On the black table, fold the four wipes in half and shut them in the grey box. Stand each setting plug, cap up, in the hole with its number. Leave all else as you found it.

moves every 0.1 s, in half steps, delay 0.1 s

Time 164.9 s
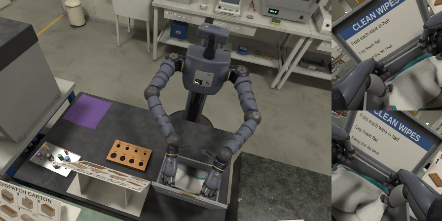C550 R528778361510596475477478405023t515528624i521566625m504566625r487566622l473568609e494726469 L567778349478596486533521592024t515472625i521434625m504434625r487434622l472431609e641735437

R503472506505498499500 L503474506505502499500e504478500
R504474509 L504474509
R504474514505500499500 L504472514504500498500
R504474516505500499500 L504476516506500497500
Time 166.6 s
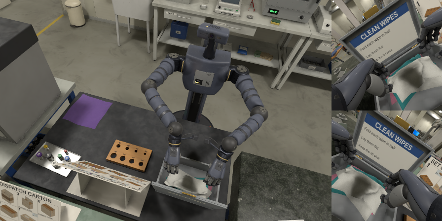C550 R531764371513598489479492403023t515528624i521566625m504566625r487566622l473568609e490716471 L570764359483599498537509593023t515472625i521434625m504434625r487434622l472432609e647726437

L505502491498512487500t500498500i500503500m500503500r500502500l500502500
L505502491496514486500t501493498i500503499m500501499
L505502491497516485500t502483495i500507498m500504499r500503500l500502500
L506504490497518482500t499500500i500499500m500500501
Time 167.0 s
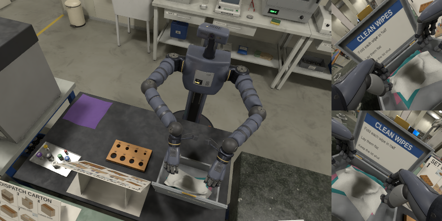C550 R531764371513598489479492403023t515528624i521566625m504566625r487566622l473568609e490716471 L572764357492600497546506589016t515467624i521437625m504436625r487436622l472434609e643725437

L506504490497518482500t500493498i500504500m500503500r500503500l500503500
L507506492496518484500t499509503i500498502m500501501
L507508492496518484500t500504502i500501501m500503500r500502500l500503500
L507510492495516481500t500502501m500501500
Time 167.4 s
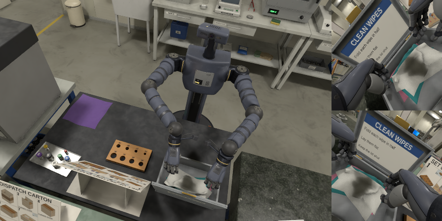C550 R531764371514598489479492403023t515528624i521566625m504566625r487566622l473568609e490716471 L573765355504600495558502581006t516460622i521440625m504439625r487439622l472437609e638724437

L507510492495516481500t501486495i499507497m500504498r500502500l500502500
L506510494497518482500t500498500i500502500m500501500
L507512495497516482500t501490496i500506498m500503499r500503500l500502500
L506514497495516481500t499507503i500498501m500501501
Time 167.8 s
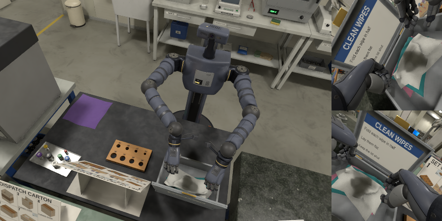C550 R531764371513598489479492403023t515528624i521566625m504566625r487566622l473568609e490716471 L575767353517598491568495573000t516456621i521443624m504442624r487441622l472439609e634724437

L506514497495516481500t500501500i500499500m500500501l501502500
L506514497495518481500t501489496i500506498m500503499
L505518499493518480500t500502501i500500501m500500501
L507526500491520481500t501489496i500506498m500504498
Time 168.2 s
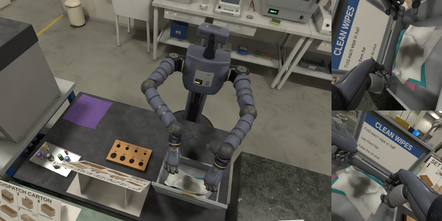C550 R531764371513598489479492403023t515528624i521566625m504566625r487566622l473568609e490716471 L577770352530594484576487564000t516456622i521444624m504443625r487443622l473441609e630724437

L507532500488520481500t499507503i500499501m500500501
L509536501488518481500t500499500i500501500m500501500e515508497
L506538501488518484500t500504502i500499501m500499501
L506538501492512490500t500505502i500500501
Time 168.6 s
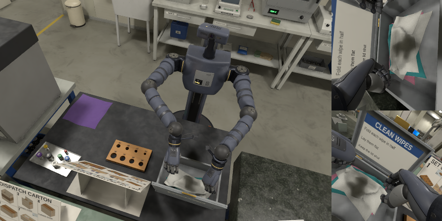C550 R531764371513598489479492403023t515528624i521566625m504566625r487566622l473568609e490716472 L579777352540587471582480554000t515457623i521444625m504444625r487443622l473442609e632727437

L507540500496506495500
L505538499i500501500
L504536500
L502530501
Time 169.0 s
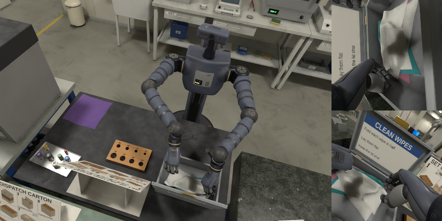C550 R531764371513598489479492403023t515528624i521566625m504566625r487566622l473568609e490716472 L581785351543584466584478550003t515462625i521444626m504444625r487443622l473442609e634731437

L502524501
L499512502
hold
hold
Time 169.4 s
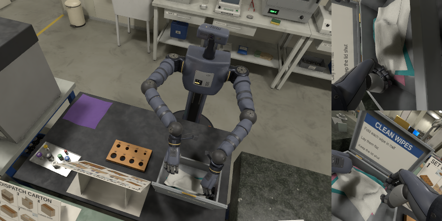C550 R531764371513598489479492403023t515528624i521566625m504566625r487566622l473568609e490717472 L581791351543584466584478550003t515462625i521444625m504444625r487443622l473442609e634733437

hold
L502502501
L502504501
L500506500
L500504500
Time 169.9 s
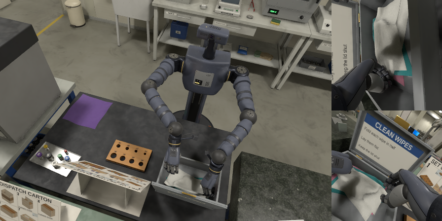C550 R531764371513598489479492403023t515528624i521566625m504566625r487566622l473568609e490717472 L581791352543584466584478550003t515462625i521444625m504444625r487443622l473442609e634734437

hold
L500502500
hold
Li500499500
hold
L501502503
L501504505
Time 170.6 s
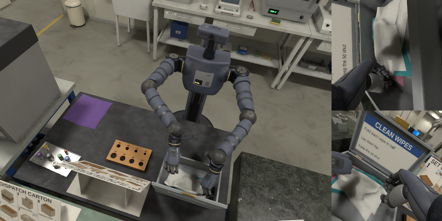C550 R531764371513598489479492403023t515528624i521566625m504566625r487566622l473568609e490717472 L581792351542584465584478550002t515462625i521445625m504444625r487443622l473442609e634734437

L503502506i500498501
L503502506
L502502508
L504502509
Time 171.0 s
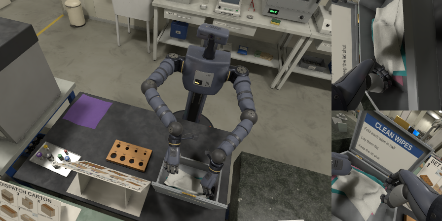C550 R531764371513598489479492403023t515528624i521566625m504566625r487566622l473568609e490717472 L581792353542584465584478550003t515462625i521444625m504444625r487443622l473442609e635734437

L504502509
L502502508
hold
hold
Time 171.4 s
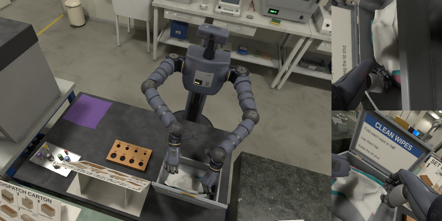C550 R531764371513598489479492403023t515528624i521566625m504566625r487566622l473568609e490717472 L582792355542584465584478550003t515462625i521444625m504444625r487443622l473442609e638734437

Li501498500
hold
L502500501m500499500
L502490501
L500478500t500502500i500497501r500499500l500498500
L498470499i500499500m500499500
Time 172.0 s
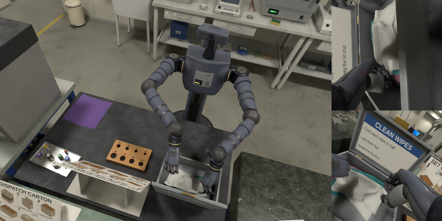C550 R531764371513598489479492403023t515528624i521566625m504566625r487566622l473568609e490717472 L582791355543584466584478550004t515462625i521443625m504444625r487443622l473442609e638733437

L496468500502498501500t500503500i500499500m500498501r500497500l500497500e497478501
L492470498504494505500
L488474497508490510500t500503500i500498500m500497500r500497500l500497500
L482480494512484516500
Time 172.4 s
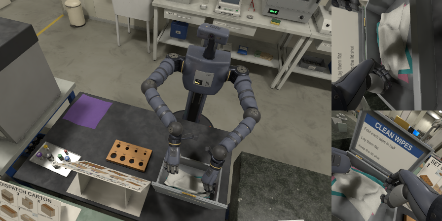C550 R531763371513598489479492403023t515528624i521566625m504566625r487566622l473568609e490716472 L581785355542585468583478551008t515465625i521441625m504442626r487441621l473439609e637730437

L479482492512480519500t500503500i500497500m500497500r500498500l500498500
L482484492512480519500r500498500l500498500
L483484493509480519500t500503500i500497500m500497500r500497500l500497500
L487484495505480519500i500497500m500497500r500497500
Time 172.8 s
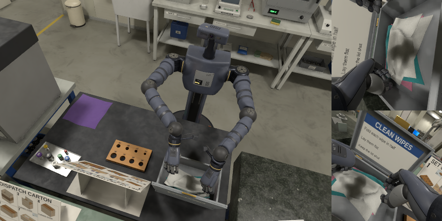C550 R531764371513598489479492403023t515528624i521566625m504566625r487566622l473568609e490716472 L577781354534592481578484560014t515468625i521439625m504439625r487438622l473436609e631729437

L490486494503480515500t500503500m500497500r500497500l500498500
L492486493503482515500t501503500i500497500m500497500r500497500l500497500
L491486495503482515500t501503500m500497500r500497500
L493488496503480515500t500504500i499496500m500496500r500496500l500496500
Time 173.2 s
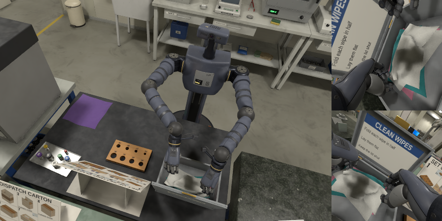C550 R531764371513598489479492403023t515528624i521566625m504566625r487566622l473568609e490716472 L574778353523597489570491571021t515471625i522435625m504435625r487435622l473433609e629728437

L493488496503480515500
L495490497503482515500t500504500i500496500m500497500r500497500l500496500
L495492497504484514500m500498500
L497496498503486511500t500503500i500497500m500497500r500498500l500497500
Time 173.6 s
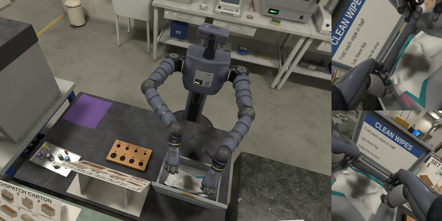C550 R531764371514598489479492403023t515528624i521566625m504566625r487566622l473568609e490716472 L572776352513599493559497580029t515475625i521431625m504431625r487431622l473429609e629728437

L498496499500490507500m500498500
L501498498500494504500i500499500l500499500
hold
L500500500
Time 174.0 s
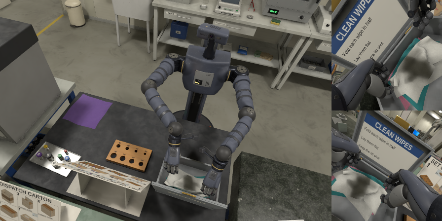C550 R531764371514598489479492403023t515528624i521566625m504566625r487566622l473568609e490716472 L571775352507600495553500585034t515478625i521428625m504429625r487429622l473426609e630728437

hold
L500500500498500499500t500499500i500501500m500501500l500501500
L502506504492498493500
L504514505486494487500r500501500
L506522506482492483500e513492498
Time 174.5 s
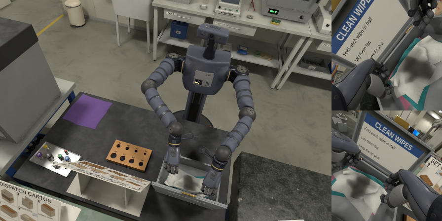C550 R531764371514598489479492403023t515528624i521566625m504566625r487566622l473568609e490716472 L571775352509599493552501585033t515477625i521429625m504429625r487429622l473427609e631728437

L506526506482492483500t500499500i500501500m500501500l500501500e510492499
Re500498500 L504528505485494486500e504504498
L503530502490496489500
L502532501
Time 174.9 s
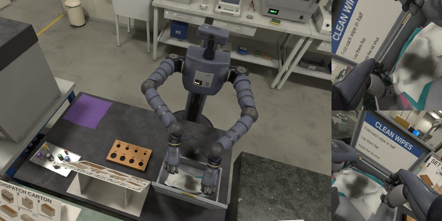C550 R531764371514598489479492403023t515528624i521566625m504566625r487566622l473568609e490717472 L573781352522596482548506588031t515476625i521430625m504430625r487430622l473427609e633728437

L501536503
L500530500
L500524500
L499514502
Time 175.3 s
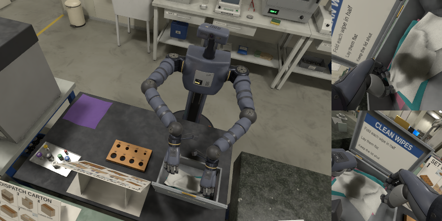C550 R531764371513598489479492403023t515528624i521566625m504566625r487566622l473568609e490716472 L573788352524595480547507588031t515476625i521430625m504430625r487430622l473428609e632732437

hold
L500500500
hold
hold
L497498501501494498500
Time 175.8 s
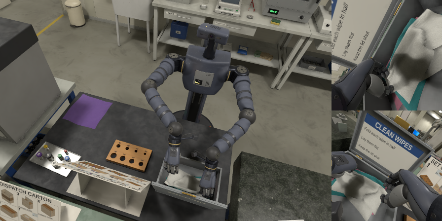C550 R531764371513598489479492403023t515528624i521566625m504566625r487566622l473568609e490716472 L573790352524595480547507588031t515476625i521430625m504430625r487430622l473428609e632733437

L495496501501488498500
L492496502501484498500
L493498500501482498500
L492500502500484500500
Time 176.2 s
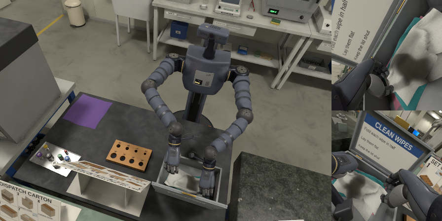C550 R531764371513598489479492403023t515528624i521566625m504566625r487566622l473568609e490716472 L572789353527595483539505592031t515476625i521430625m504430625r487430622l473428609e628732437

L494502503500486500500
L496502502500492500500
hold
hold
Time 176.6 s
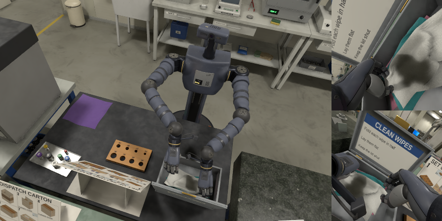C550 R531764371513598489479492403023t515528624i521566625m504566625r487566622l473568609e490716472 L571790353528595486531505595031t515476625i521430625m504430625r487430622l473428609e624733438

Lt500494500i500505500m500505500r500505500l500505500
hold
Lt500494500i500505500m500505500r500505500l500505500
Lt500495500i500505500m500505500r500505500l500505500
Lt500495500i500505500m500505500r500505500l500505500
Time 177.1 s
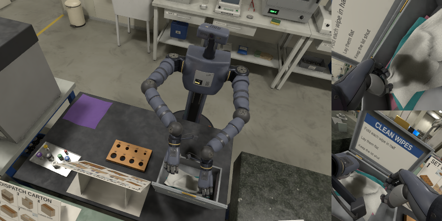C550 R531764371514598489479492403023t515528624i521566625m504566625r487566622l473568609e490716472 L571790353528595486531505595019t515470625i521436625m504436625r487435622l472433609e624733438

Lt500495500i500505500m500506500r500505500l500505500
Lt500494500i500506500m500506500r500505500l500506500
Lt500494500i500506500m500506500r500505500l500506500
Lt500494500i500506500m500506500r500505500l500506500
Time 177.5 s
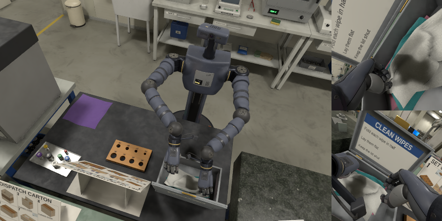C550 R531764371514598489479492403023t515528624i521566625m504566625r487566622l473568609e490716472 L571790353528595486531505595006t515464625i521442626m504443626r487441622l472440609e624733438

Lt500494500i500506500m500506500r500505500l500506500
Lt500493499i500507499m500506499r500505500l500506500
Lt500494499i500508498m500506499r500506500l500506500
Lt501491497m500503499r500506500
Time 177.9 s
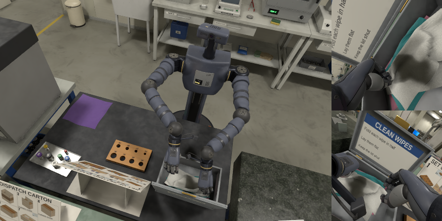C550 R531764371513598489479492403023t515528624i521566625m504566625r487566622l473568609e490716472 L571790353528595486531505595000t515458625i521448626m504450625r487448622l472448610e624733438

Lt503474488i498515493m501506496
Lt506460476i497523488m501511493
L500500500t508457473i497526486m501512493
Lt508459474
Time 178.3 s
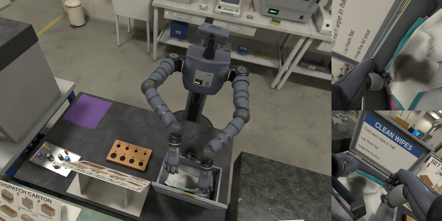C550 R531764371513598489479492403023t515528624i521566625m504566625r487566622l473568609e490716472 L571790353528595486531505595000t514453623i521449626m507450626r487453622l472451610e624733438

hold
Lm498514492
Lt507462474
hold
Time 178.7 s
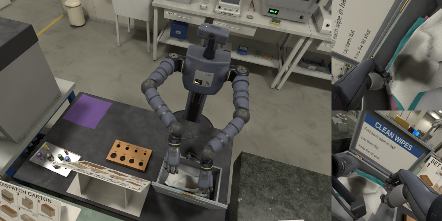C550 R531764371513598489479492403023t515528624i521566625m504566625r487566622l473568609e490716472 L571790353528595486531505595000t514451623i522449626m506450626r487453622l472451610e624733438

hold
L502494497
L501490494
L501488494
L501486494
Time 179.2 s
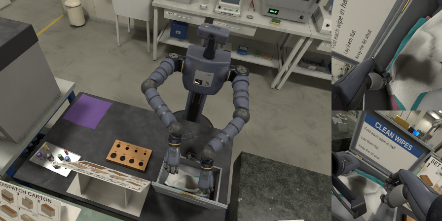C550 R531764371513598489479492403023t515528624i521566625m504566625r487566622l473568609e490716472 L571789352528595486531505595000t514451623i522449626m505450626r487453622l472451610e623732438

L502486492
L501488494
L502494497
hold
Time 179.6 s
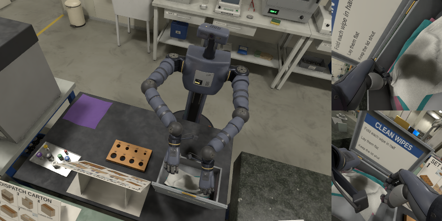C550 R531764371513598489479492403023t515528624i521566625m504566625r487566622l473568609e490716472 L572786351528595486531505595000t514451623i522449626m505450626r487453622l472451610e622731438

hold
L500500500t502496498i498506498m499503498r500496500l501496500
Lt501499499i499504499m499501499
Lt500501499i500503499m499500500l500497500
Lm499500500
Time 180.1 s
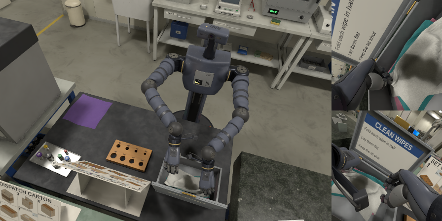C550 R531764371513598489479492403023t515528624i521566625m504566625r487566622l473568609e490716472 L572786351528595486531505595000t514454624i521448626m504450625r487450622l473448609e622731438

Lt500499498i500501499
Lt500501499i500499500m500499500
Lt500499499i500499500m500499500
Lt501497499i501499500m500501500
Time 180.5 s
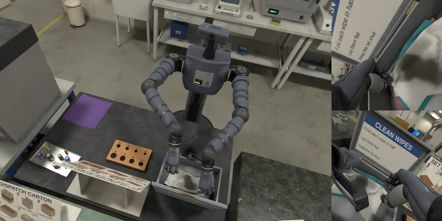C550 R531764371513598489479492403023t515528624i521566625m504566625r487566622l473568609e490716472 L572786351528595486531505595000t513457623i522451625m503449626r487449622l472447609e622731438

Li501498501m500501500
L501496503502500501500t501500500i501493502m500499500r500498500l500498500
L501494505502502504500t501506500i501492501m500495500r500495500l500495500
L501490505504504505500t501512501i500487501m499490501r501492499l500489500
L501490505506504506500t501507501i500492501m501494500r500495500l500495500
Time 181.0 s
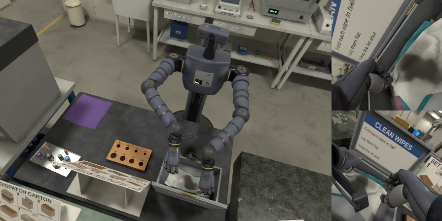C550 R531764371514598489479492403023t515528624i521566625m504566625r487566622l473568609e490716472 L572785351527595486532505595000t513459623i523448626m503447626r487447622l472445609e623731438

L499490506506504506500t501511500i500486500m501490499r500490500l500493500
L500490507504504505500t500504500i499496499m501496499r500495500
L501490505504506505500t500510501i499491499m500490500r500489500l500489500
L501490505505506507500t500504501i499497499m500496500r500495500l500494500
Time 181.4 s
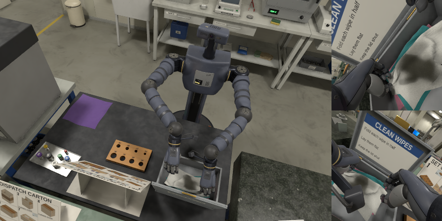C550 R531764371514598489479492403023t515528624i521566625m504566625r487566622l473568609e490716472 L571783353522597489534502594020t514471623i522435627m504437625r487437621l472436610e626730437

L500490507505504507500t501509500i500491499m500490500r500490500l500489500
L501492505504504505500t501502500i499498499m500497500r500497500l500497500
L500492504504504505500t501508500i499492500m500492500r500492500l500492500
L500494504
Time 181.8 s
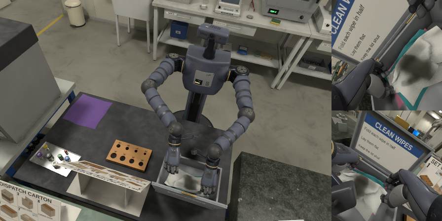C550 R531764371513598489479492403023t515528624i521566625m504566625r487566622l473568609e490716472 L572781354518598492538501592035t515478624i522428625m504428625r487428621l472425610e630730437

hold
hold
hold
hold
L493504508490498501500m500499500r500499500e514494499
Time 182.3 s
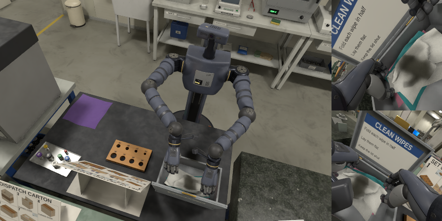C550 R531764371514598489479492403023t515528624i521566625m504566625r487566622l473568609e490716472 L571780355516598493539500592046t515484624i521423626m504423625r487422621l472420610e631729437

L487508514479494500500t500501500i500499500m500498500r500498500l500498499
L484516516477492500500
L485522514479492500500t500502500i500498500
L489524510486496501500
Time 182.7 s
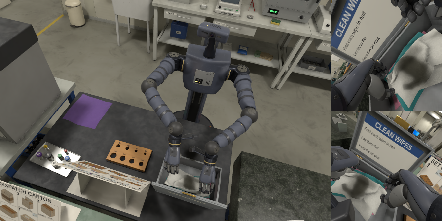C550 R531764371513598489479492403023t515528624i521566625m504566625r487566622l473568609e490715471 L569782356517597482535512593048t515484624i521422626m504421625r487421621l472419609e634729437

L493526508493498500500
L498526503
L499524502
L500516500
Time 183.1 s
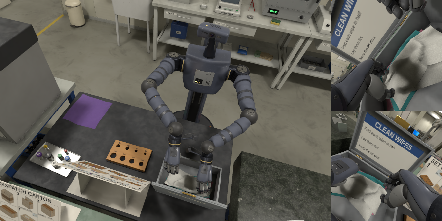C550 R531764371513598489479492403023t515528624i521566625m504566625r487566622l473568609e490715471 L568788358517595475533518593050t515486624i521421626m504421625r487421621l472418609e634732437

hold
hold
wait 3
L501498498
hold
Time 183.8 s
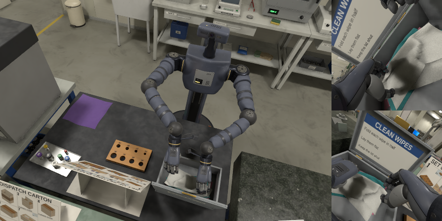C550 R531764371513598489479492403023t515528624i521566625m504566625r487566622l473568609e490715471 L568790358517595475533518593050t515486624i521421626m504421625r487421621l472418609e634734437

hold
hold
L501500498t500495500i500503500m500501500r500506500l501506500
L502500497t501486498i500507499m501504499
L503500495t502471493i500515497m501508498l500505500
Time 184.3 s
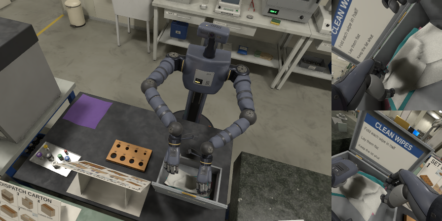C550 R531764371513598489479492403023t515528624i521566625m504566625r487566622l473568609e490715471 L568790357517595475533518593047t515483624i521422626m504422625r487424622l473422609e634734437

L504500493t504460485i500523494m501513497r500504500l500504500
L505500491t504467486i500520494m500513497r500505500l500505500
L505502491498500499500t501486495i500511497r500507500l500507500
L504502493t499500502i500505500m500505500r500508500l500508500
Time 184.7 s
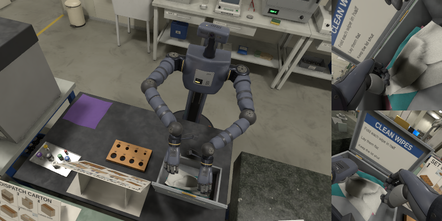C550 R531764371513598489479492403023t515528624i521566625m504566625r487566622l473568609e490715471 L569790355517595475533518593000t518449615i521440622m504436622r487430621l473428609e633734437

L506500494t499504503i499504500m500502501r500506500
L506500494t499509505i500500501m500499502r500502500l500502500
L504500493t498517506i500493502m500495502r500497500l500497500
Lt498521506i500490502m500493502r500494500l500495500
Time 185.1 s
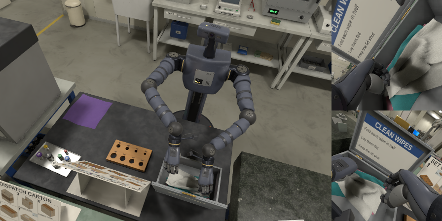C550 R531764371513598489479492403023t515528624i521566625m504566625r487566622l473568609e490715471 L570790354517595475533519593000t517455619i521441623m504438623r487436622l472434609e633734437

Lt499519504i500491502l500495500
Lt500515503
Lt500507501
Lt500501500
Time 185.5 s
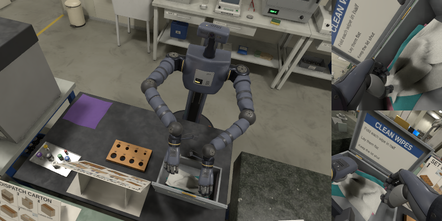C550 R531764371513598489479492403023t515528624i521566625m504566625r487566622l473568609e490715471 L570790354517595475533519593030t515477625i521432625m504432625r487431622l472429609e633734437

Lt500498499
Lt500498500
L502500501t500497500i500501500r500505500l500505500
L503500499501502498500t501491499i500504499m500501500r500506500l500506500
L505500496500504496500t501484496i500508498m500504499
L506500494499504495500t501482495i500510498m500505499r500503500l500503500
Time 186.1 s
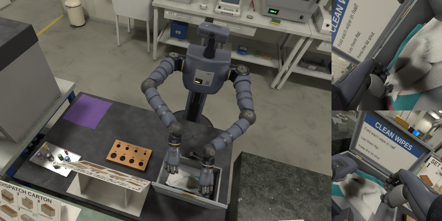C550 R531764371513598489479492403023t515528624i521566625m504566625r487566622l473568609e490715471 L570790353518595475534518592023t516471624i521434625m504432625r487435622l472433609e633734437

L507502495499506495500t501489497i500506499r500503500l500502500
L507500495499506495500t500499500i500502500r500503500l500503500
L507500495501506494500t500503501
L507500495501506494500t499507502i500498501m500499501r500499500l500499500
